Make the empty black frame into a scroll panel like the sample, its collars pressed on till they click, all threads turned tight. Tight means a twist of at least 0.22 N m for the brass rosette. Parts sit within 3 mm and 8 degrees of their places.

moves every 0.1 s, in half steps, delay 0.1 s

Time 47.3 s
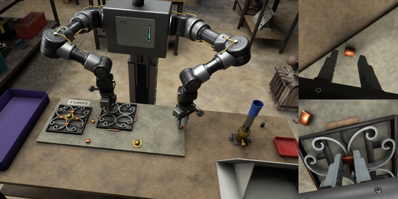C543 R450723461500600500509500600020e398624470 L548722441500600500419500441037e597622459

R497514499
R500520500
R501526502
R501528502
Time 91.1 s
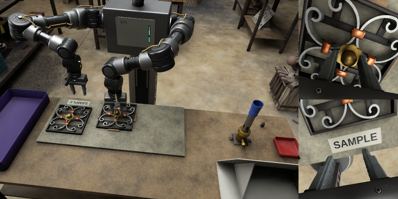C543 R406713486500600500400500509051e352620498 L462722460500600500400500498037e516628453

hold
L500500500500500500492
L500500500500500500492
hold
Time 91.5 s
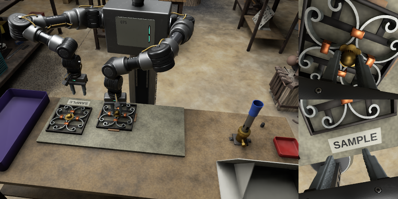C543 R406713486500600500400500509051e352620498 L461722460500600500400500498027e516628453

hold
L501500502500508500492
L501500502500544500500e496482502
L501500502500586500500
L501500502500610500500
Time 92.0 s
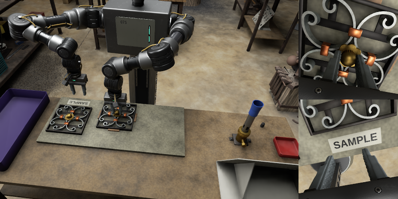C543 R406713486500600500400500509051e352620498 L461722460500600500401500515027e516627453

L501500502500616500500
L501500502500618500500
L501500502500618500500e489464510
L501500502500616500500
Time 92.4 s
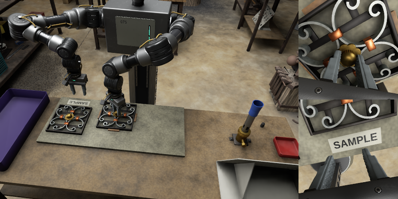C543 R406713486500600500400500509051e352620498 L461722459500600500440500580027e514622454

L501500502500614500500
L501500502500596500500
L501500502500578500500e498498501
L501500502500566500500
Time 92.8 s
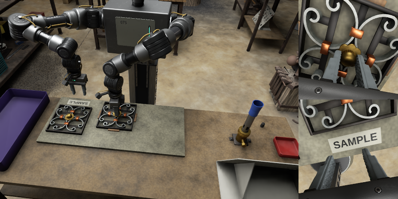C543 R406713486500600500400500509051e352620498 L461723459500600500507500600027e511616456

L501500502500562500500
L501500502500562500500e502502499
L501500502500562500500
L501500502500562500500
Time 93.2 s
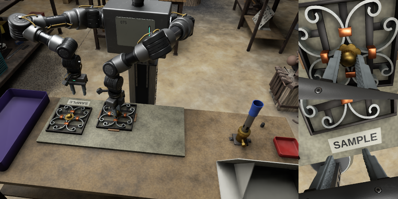C543 R406713486500600500400500509051e352620498 L461723459500600500547500588027e511616456

L501500502500562500500e502500499
L501500502500562500500e506510495
L501500502500564500500
L501500502500564500500
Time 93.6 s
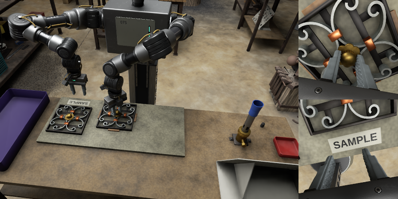C543 R406713486500600500400500509051e352620498 L461723459500600500579500562027e512616456

L501500502500560500500
L501500502502540499500
hold
hold
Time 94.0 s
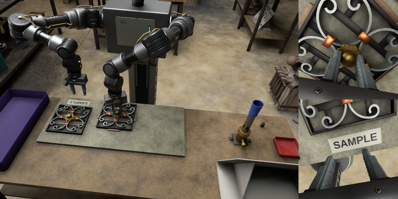C543 R406713486500600500400500509051e352620498 L461723460500600500594500534026e511615457

L501500502500502500500
hold
L501500502500502500514
hold
L501488502498502501520
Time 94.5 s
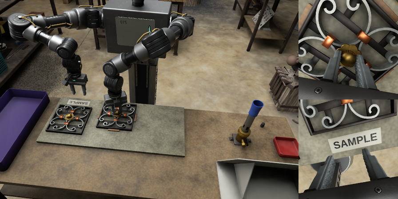C543 R406713486500600500400500509051e352620498 L461723460500600500594500533026e511615457

L502468499
L511440499500500500514
L530418502
L560410507500500500509
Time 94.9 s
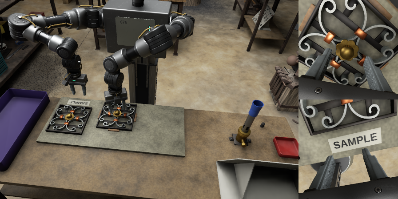C543 R406713486500600500400500509051e352620498 L463715460500600500595500533060e512610457

L588420509
L600436511500500500508
L598448510
L579460509502500499503
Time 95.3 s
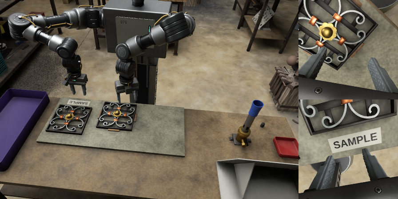C543 R406713486500600500400500509051e352620498 L479700461499600499595501532077e528597456

L555470505
L531482504
L514492502
hold
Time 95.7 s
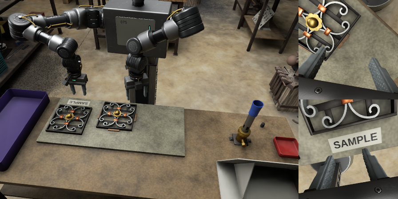C543 R406713486500600500400500509051e352620498 L488695462500600500595501532080e540591456

hold
hold
hold
hold
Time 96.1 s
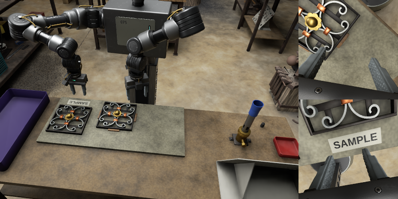C543 R406713486500600500400500509051e352620498 L489695462500600500595500532080e540591457

hold
hold
hold
hold
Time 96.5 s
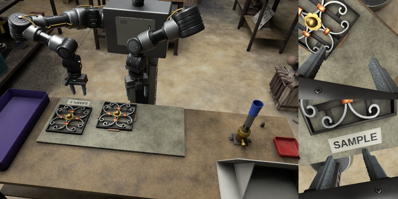C543 R406713486500600500400500509051e352620498 L489695462500600500595500532080e540591457

done
